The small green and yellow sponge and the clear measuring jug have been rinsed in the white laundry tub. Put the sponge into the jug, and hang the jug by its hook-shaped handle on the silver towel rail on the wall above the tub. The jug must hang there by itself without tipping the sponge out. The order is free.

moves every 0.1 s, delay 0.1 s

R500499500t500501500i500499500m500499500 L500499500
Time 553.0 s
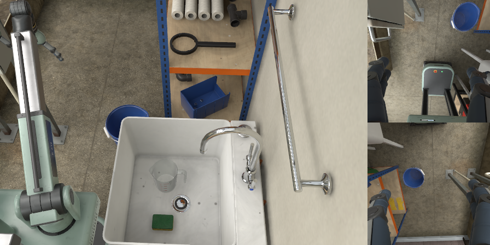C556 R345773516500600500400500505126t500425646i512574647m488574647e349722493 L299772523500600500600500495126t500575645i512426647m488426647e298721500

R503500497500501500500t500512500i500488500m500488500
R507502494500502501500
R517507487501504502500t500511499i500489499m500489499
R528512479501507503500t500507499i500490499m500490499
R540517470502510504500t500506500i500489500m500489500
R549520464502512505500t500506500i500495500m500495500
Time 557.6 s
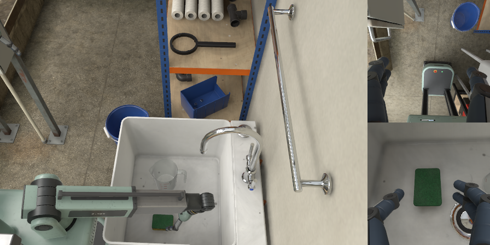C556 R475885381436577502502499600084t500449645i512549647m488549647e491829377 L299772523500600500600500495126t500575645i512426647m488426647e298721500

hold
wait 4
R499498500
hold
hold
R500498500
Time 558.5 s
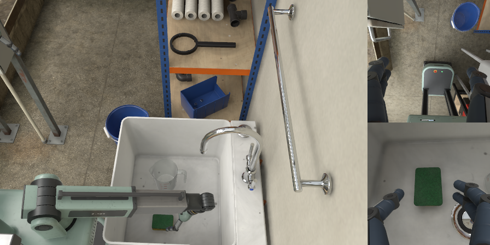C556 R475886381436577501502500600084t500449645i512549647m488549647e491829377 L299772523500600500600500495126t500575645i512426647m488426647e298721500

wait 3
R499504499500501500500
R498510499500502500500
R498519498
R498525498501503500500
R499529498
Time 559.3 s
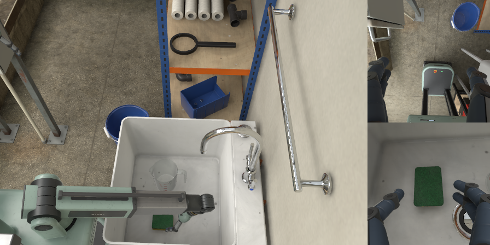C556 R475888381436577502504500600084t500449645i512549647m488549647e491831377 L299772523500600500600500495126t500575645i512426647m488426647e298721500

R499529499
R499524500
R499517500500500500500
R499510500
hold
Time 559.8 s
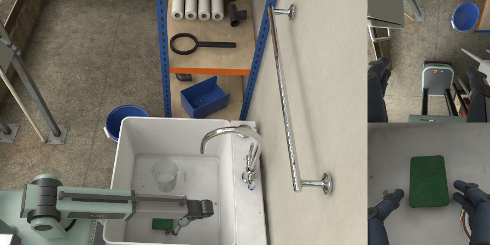C556 R474898381436576504506499600084t500449645i512549647m488549647e491840375 L299772523500600500600500495126t500575645i512426647m488426647e298721500

hold
Rt500507500i500494500m500494500
Rt500513500i500488500m500488500
Ri500488500m500488500
Rt500508500i500488500m500488500
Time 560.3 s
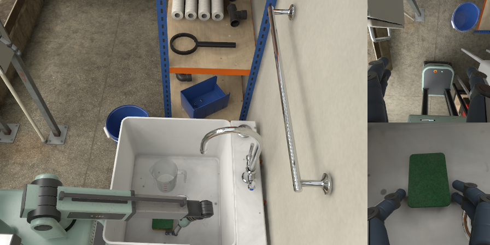C556 R474900381436576504505499600074t500454645i512545647m488545647e491841375 L299772523500600500600500495126t500575645i512426647m488426647e298721500

Rt500507500i500488500m500488500
Rt500501500i500499500m500499500
Rt500507499i500496499m500496499
Rt500513498i500493499m500492499
Rt500514498i500490499
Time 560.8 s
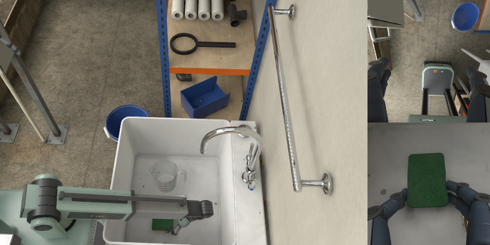C556 R474900381436576504505500600058t500461646i512535647m488536647e491841375 L299772523500600500600500495126t500575645i512426647m488426647e298721500

Rt500512498i500491499m500491499
Rt500511498i500491498m500490498
R500499500t500510498i500491498m500490498
Rt500510498
Ri500492499m500492499
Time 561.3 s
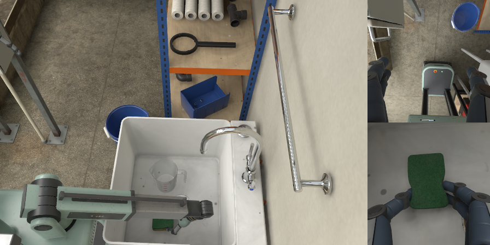C556 R474900381436576504505499600042t500471645i512529646m488529646e491841375 L299772523500600500600500495126t500575645i512426647m488426647e298721500

Rt500507499i500494499m500494499
R500498500t500504500i500496500m500496500
R499494502499501498500t500503500i500497500m500497500
R499487504499502496500t500502500i500498500m500498500
R498475508498503492500t500502500
R498462512496505488500i500498500m500498500
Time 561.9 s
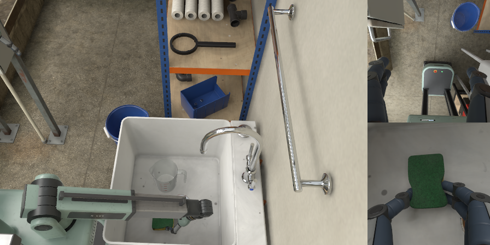C556 R474898381437578504507500600042t500469646i512528646m488529647e490840376 L299772523500600500600500495126t500575645i512426647m488426647e298721500

R497449516495507484500t500502500
R497441520494509481500i500498500
R497436524495510480500t500503499
R498434527495510479500m500498499
R499435530495510479500m500497499
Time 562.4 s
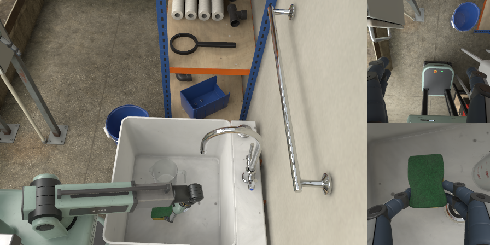C556 R474878388457590503517504598046t500467646i512529647m488530647e479818381 L299772523500600500600500495126t500575645i512426647m488426647e298721500

R499437533495510478500t500506499i500496499m500495499
R500442537495511478500t500509499i500494499m500493499
R500446541495511478500t500510498i500493498
R500453544495511479500m500493499
R500461547495510479500t500506499i500495499m500495499
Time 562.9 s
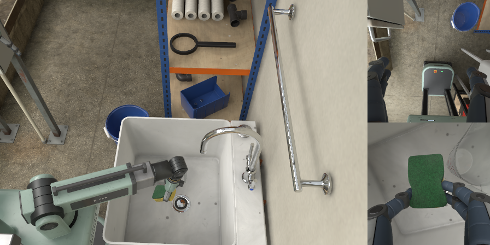C556 R475856401485599500532505595042t500469646i512528647m488529647e463794391 L299772523500600500600500495126t500575645i512426647m488426647e298721500

R499472548495510479500t500504499i500497499m500496499
R499482548495510479500t500503499i500498500m500497499
R497492543495509480500
R497499538496508482500t500503500i500498500m500498500
R496503529497506485500
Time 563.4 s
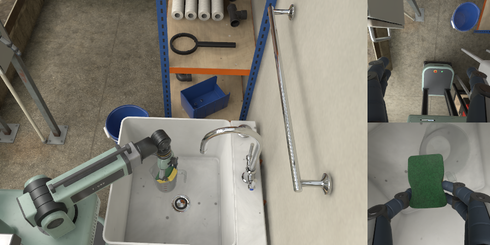C556 R476847419511599493545501589044t500468646i512529647m488529647e449785408 L299772523500600500600500495126t500575645i512426647m488426647e298721500

R497505520498504489500t500505499i500496499m500496499
R498504511
hold
R499500502500501499500
hold
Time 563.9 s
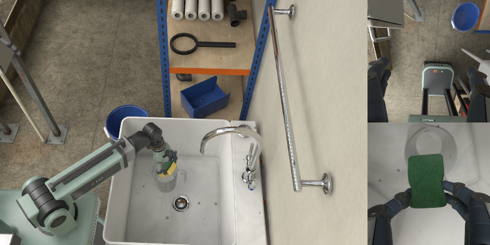C556 R475848425523597489549498587044t500468646i512529647m488529647e442788416 L299772523500600500600500495126t500575645i512426647m488426647e298721500

hold
hold
R499503501499500498500
R497508503499501496500
R494518506498503493500
R491526508497504490500
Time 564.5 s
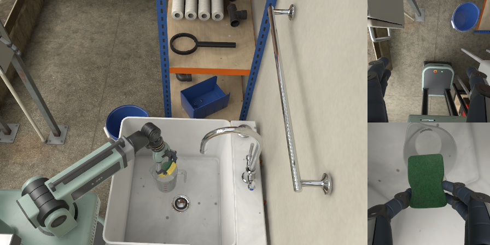C556 R475850426525596488550498587044t500468646i512529647m488529647e441789417 L299772523500600500600500495126t500575645i512426647m488426647e298721500

R489533510496505487500
R488536511495505485500
R488534511495505486500
R489529509496504488500
R492521507497503491500t500501500i500501500m500501500
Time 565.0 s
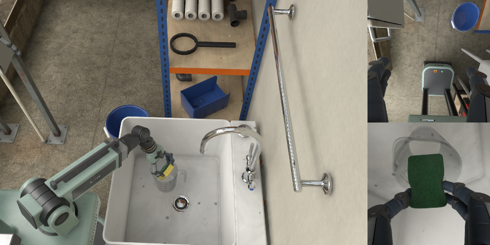C556 R471862430539590480555494583044t500468646i512529647m488529647e432801422 L299772523500600500600500495126t500575645i512426647m488426647e298721500

R494514504498502494500t500494500i500508500m500508500
R497508503t500489500i500513500m500512500
R498503501500501498500t500490500i500512500m500511500
R499501500t500492499i500509499m500509499
Rt500496500i500504500m500504500
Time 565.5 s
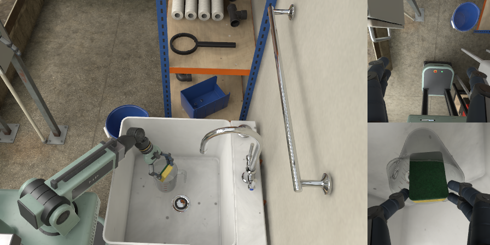C556 R470867431545586477557492582067t500458646i512541647m488541647e427807426 L299772523500600500600500495126t500575645i512426647m488426647e298721500

Rt500499500i500501500m500501500
Rt500501500m500499500
Ri500499500
hold
hold
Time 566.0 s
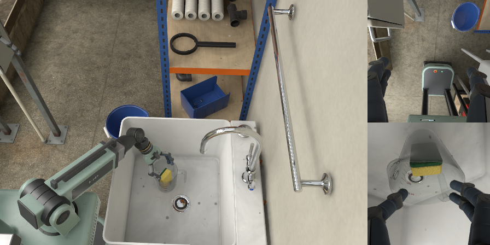C556 R469867431545586477557492582070t500456645i512543647m488543647e427807426 L299772523500600500600500495126t500575645i512426647m488426647e298721500

hold
R500496500
R500493500
R500488500500498501500
R500485500500496502500t500494500i500506500m500506500
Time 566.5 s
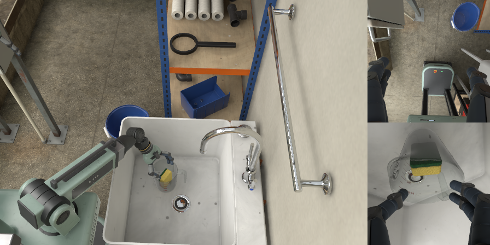C556 R469866431545586477557492582070t500456645i512543647m488543647e427807426 L299772523500600500600500495126t500575645i512426647m488426647e298721500

R500485500500492504500t500482500i500518500m500518500
R501486500500489506500t500471500i500529500m500529500
R501490500500485508500i500522500m500522500
R501493500500482510500t500484499i500512500m500512500
R501496500500480510500t500495499i500506499m500506499
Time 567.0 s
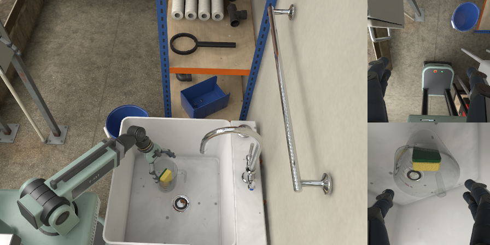C556 R470862431542589483546495589124t500428646i512570647m488570647e428802423 L299772523500600500600500495126t500575645i512426647m488426647e298721500

R501497500500480511500t500497500
R501498500500480510500t500499500
R501497499500480510500m500501500
R500497499500481509500
R500497499501483508500
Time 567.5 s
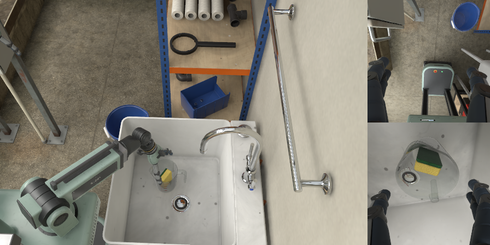C556 R470861431532594493521500598126t500425645i512574646m488574646e432799419 L299772523500600500600500495126t500575645i512426647m488426647e298721500

R500498500501487506500
R500498500501490504500
hold
hold
R500499499500499501500
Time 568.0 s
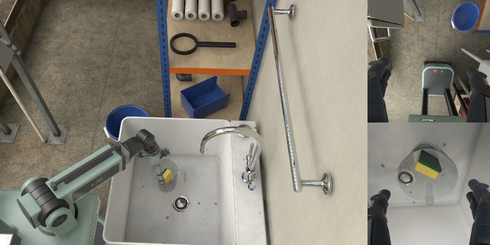C556 R470861431526596498506500600126t500424645i512574646m488574647e435797416 L299772523500600500600500495126t500575645i512426647m488426647e298721500

hold
hold
hold
R500503500
R500508500
R500517499
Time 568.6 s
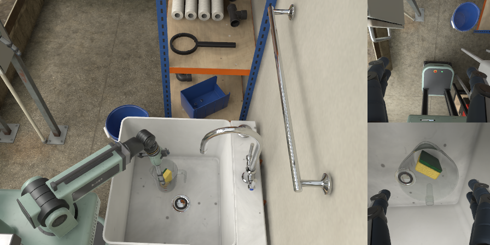C556 R470861431525597499505500600126t500424645i512574646m488574647e436797415 L299772523500600500600500495126t500575645i512426647m488426647e298721500

R499523499
R499527499
R500527499
R500523500500500499500
R500516500
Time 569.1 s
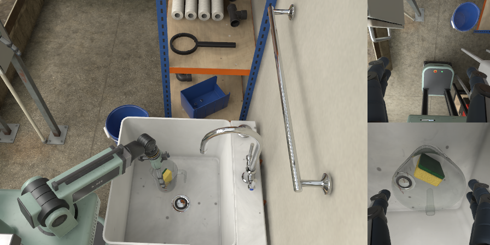C556 R470869431525597498506500600126t500425645i512574646m488574647e436804415 L299772523500600500600500495126t500575645i512426647m488426647e298721500

R500509500
hold
hold
Rt500506500i500494500m500494500
Rt500513500i500488500m500488500
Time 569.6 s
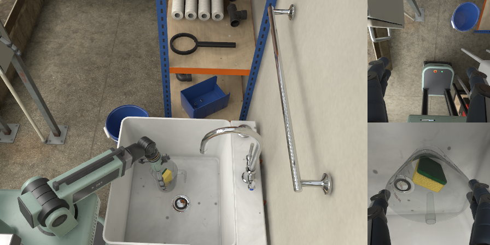C556 R470874431526596498506500600126t500424645i512574646m488574647e436807416 L299772523500600500600500495126t500575645i512426647m488426647e298721500

Ri500488500m500488500
Rt500509500i500489500m500489500
Rt500499502i500500501m500500501
Rt500506503i500495502m500496502
Rt500515504i500490503m500491503
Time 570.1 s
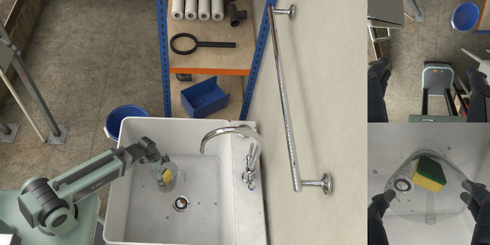C556 R470874431526596498506500600113t500433645i512563646m488563646e436807416 L299772523500600500600500495126t500575645i512426647m488426647e298721500

Rt500518504i500487503m500488503
Rt500519502i500485502m500485502
Rt500517502i500484502m500484502
hold
hold
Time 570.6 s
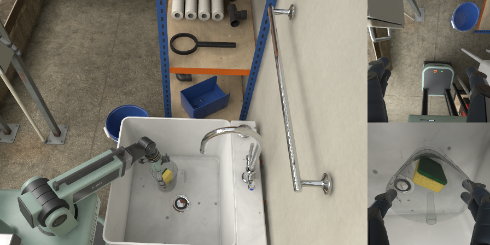C556 R470874431526596499506500600111t500436646i512563647m488563647e436807416 L299772523500600500600500495126t500575645i512426647m488426647e298721500

hold
R499498500 L500498500
R499493500e500493501 L500493500e501494500
R499486500e500487501 L500486499e501487500
R500477500e500478501 L500478499e500479499
R500470500e500472500 L499471500e500472500
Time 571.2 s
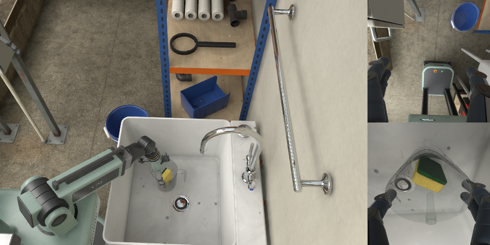C556 R470872431526597498506500600111t500435646i512563647m488563647e436806416 L300769523500600500600500495126t500575645i512426647m488426647e298719500

R500466500e500468500 L499467500e500468500
R500465500e500466500 L499466500e500467500
R499465500e500466500 L499466500e500467499
R499465500e500466500 L500466500e500467499
R499466500e500467500 L500467500e500468500
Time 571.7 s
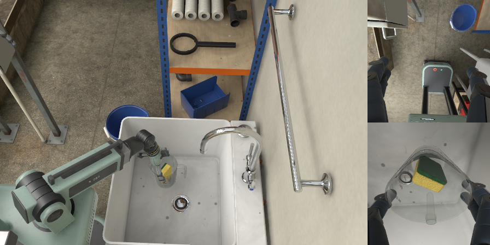C556 R470859431526597498506500600111t500435646i512563647m488563647e436794416 L299757523500600500600500495126t500575645i512426647m488426647e298708500

R500466500e500467500 L500467500e500468500
R500466500e501467500 L499467500e500468500
R500467500e501468500 L499468500e500468500
R500466500e500468500 L499467500e500468500
R500468500e500469500 L499468500e500469500
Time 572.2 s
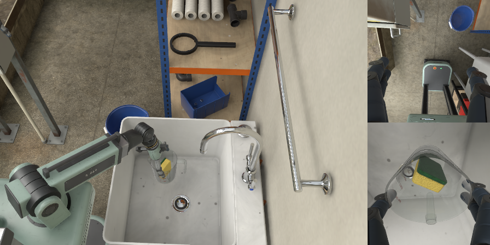C556 R470846431526597498506500600111t500435646i512563647m488563647e436782416 L299744523500600500600500495126t500575645i512426647m488426647e298695500

R499468500e500469500 L500469500e500470500
R499471500e500472500 L500472500e500473500
R499477500e500477500 L500478500e500478500
R500485500 L500485500
L499492500
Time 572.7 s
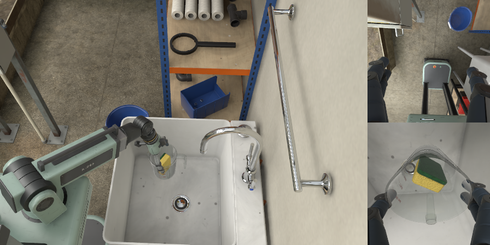C556 R470836431526597498506500600111t500435646i512563647m488563647e436770416 L300734523500600500600500495126t500575645i512426647m488426647e298684500

hold
hold
R501491500
R503484500500500499500
R506470501500500497500
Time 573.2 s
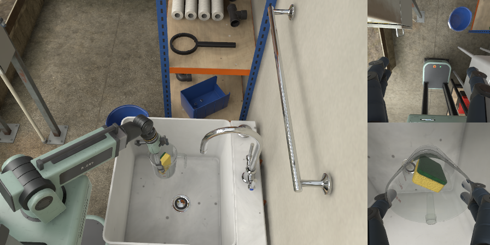C556 R470834431526596498506500600111t500435646i512563647m488563647e436769416 L299733523500600500600500495126t500575645i512426647m488426647e298682500

R510457501500500495500
R514443502500500494500
R516433502499500493500
R518427503499500492500
R518425503499500492500
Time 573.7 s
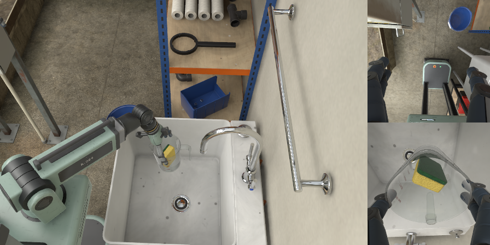C556 R475816431532595498506500600111t500435646i512563647m488563647e436757416 L299733523500600500600500495126t500575645i512426647m488426647e298682500

R518424503500500491500
R518423502500500491500
R518423502500500491500
R518423502500500491500
R518423502500501491500
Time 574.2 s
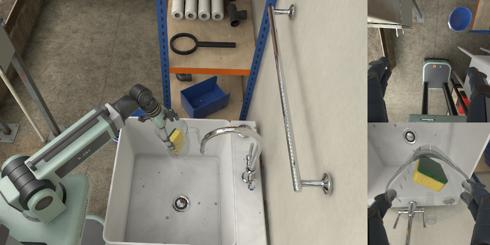C556 R482787432543590498505500600111t500435646i512563647m488563647e437737417 L299733523500600500600500495126t500575645i512426647m488426647e298682500

R518423502500501491500
R518423502500500491500
R518424502500500491500
R518424501499500491500
R518424501499500491500
